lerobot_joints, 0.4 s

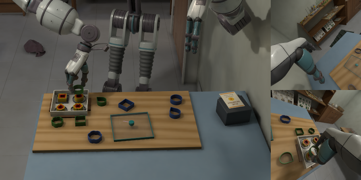R joints 94 35 -114 118 -145 87 -57, 591 -84 880, 1 0 -100, 89 -45 1, 27, tips 22 25 153, 22 90 154, 8 55 81. L joints 66 48 -12 101 51 -103 17, 713 441 1280, 0 0 -100, -100 0 0, 119, tips 21 13 152, 30 -130 154, 6 -130 154. Torso joints 540. Base. Camera 2160 613 2077, -79 -21 -58, -27 96 1
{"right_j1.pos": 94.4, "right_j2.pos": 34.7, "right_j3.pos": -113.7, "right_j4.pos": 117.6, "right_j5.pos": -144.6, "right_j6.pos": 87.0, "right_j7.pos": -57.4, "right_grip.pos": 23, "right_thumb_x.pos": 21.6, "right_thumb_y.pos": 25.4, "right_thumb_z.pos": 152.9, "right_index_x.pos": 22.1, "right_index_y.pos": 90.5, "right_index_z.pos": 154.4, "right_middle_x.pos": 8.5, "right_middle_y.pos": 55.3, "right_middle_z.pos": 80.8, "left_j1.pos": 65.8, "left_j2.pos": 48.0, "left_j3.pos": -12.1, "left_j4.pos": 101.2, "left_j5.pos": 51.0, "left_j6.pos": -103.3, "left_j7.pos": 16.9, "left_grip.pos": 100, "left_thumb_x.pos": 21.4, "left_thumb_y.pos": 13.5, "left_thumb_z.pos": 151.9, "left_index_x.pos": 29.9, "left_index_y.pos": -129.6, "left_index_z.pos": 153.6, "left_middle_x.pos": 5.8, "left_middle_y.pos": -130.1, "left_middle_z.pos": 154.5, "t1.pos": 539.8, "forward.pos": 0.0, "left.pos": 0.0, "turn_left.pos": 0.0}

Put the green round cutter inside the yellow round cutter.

{"right_j1.pos": 93.0, "right_j2.pos": 34.1, "right_j3.pos": -115.2, "right_j4.pos": 116.9, "right_j5.pos": -146.4, "right_j6.pos": 86.3, "right_j7.pos": -55.8, "right_grip.pos": 10, "right_thumb_x.pos": 22.2, "right_thumb_y.pos": 31.0, "right_thumb_z.pos": 152.1, "right_index_x.pos": 22.8, "right_index_y.pos": 84.9, "right_index_z.pos": 153.6, "right_middle_x.pos": 8.4, "right_middle_y.pos": 54.8, "right_middle_z.pos": 81.5, "left_j1.pos": 65.7, "left_j2.pos": 48.0, "left_j3.pos": -12.1, "left_j4.pos": 101.2, "left_j5.pos": 51.0, "left_j6.pos": -103.3, "left_j7.pos": 16.9, "left_grip.pos": 100, "left_thumb_x.pos": 21.4, "left_thumb_y.pos": 13.5, "left_thumb_z.pos": 151.9, "left_index_x.pos": 29.9, "left_index_y.pos": -129.6, "left_index_z.pos": 153.6, "left_middle_x.pos": 5.8, "left_middle_y.pos": -130.1, "left_middle_z.pos": 154.5, "t1.pos": 540.0, "forward.pos": 0.1, "left.pos": 0.0, "turn_left.pos": 0.0}
